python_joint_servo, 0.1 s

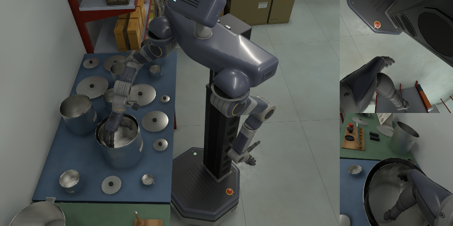R joints 69 46 -99 120 34 -70 38, 410 -118 964, -7 16 -98, 97 26 -2, 96, tips 15 -17 120, 21 110 122, 4 110 123, -13 111 119, -28 109 99. L joints 0 -42 0 59 0 -59 0, -210 193 646, -98 -1 -19, -19 0 98, 96, tips 15 21 118, 21 -115 119, 4 -115 120, -13 -116 117, -28 -113 96. Torso joints 666. Base. Camera 604 682 2051, -32 -55 -77, -82 57 -7
right.servo_j([1.200, 0.801, -1.725, 2.094, 0.592, -1.224, 0.667])
right.gripper.move(0.096)
right.move_thumb(0.015, -0.017, 0.120)
right.move_index(0.021, 0.110, 0.122)
right.move_middle(0.004, 0.110, 0.123)
right.move_ring(-0.013, 0.111, 0.119)
right.move_little(-0.028, 0.109, 0.099)
left.servo_j([0.006, -0.738, 0.001, 1.038, 0.000, -1.033, 0.000])
left.gripper.move(0.096)
left.move_thumb(0.015, 0.021, 0.118)
left.move_index(0.021, -0.115, 0.119)
left.move_middle(0.004, -0.115, 0.120)
left.move_ring(-0.013, -0.116, 0.117)
left.move_little(-0.028, -0.113, 0.096)
torso.move(0.666)
base.move(0.000, 0.000, 0.000)

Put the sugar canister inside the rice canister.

right.servo_j([1.133, 0.844, -1.612, 2.137, 0.663, -1.316, 0.691])
right.move_thumb(0.015, -0.014, 0.122)
right.move_index(0.021, 0.106, 0.124)
right.move_middle(0.004, 0.106, 0.125)
right.move_ring(-0.013, 0.107, 0.122)
right.move_little(-0.028, 0.105, 0.102)
left.move_middle(0.004, -0.116, 0.121)
left.move_ring(-0.013, -0.115, 0.116)
